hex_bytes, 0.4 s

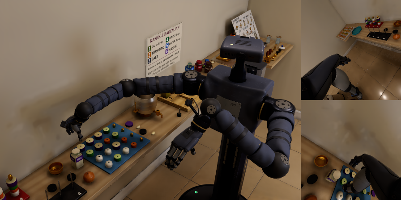R -351 986 1237, 6 100 6, -72 0 69, 63, tips 15 8 124, 24 86 125, 7 86 125, -10 40 66, -21 39 59. L 123 825 909, 0 100 0, 85 0 52, 96, tips 15 12 123, 21 -106 124, 4 -106 125, -13 -107 122, -28 -104 102. Base. Camera 1192, 1 53 85, 100 -1 0

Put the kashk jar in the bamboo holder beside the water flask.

80080080080080080056880080080080080080080080080080080080080080080080080080080080080000080080080080080080080080080080080080080080080086E800802
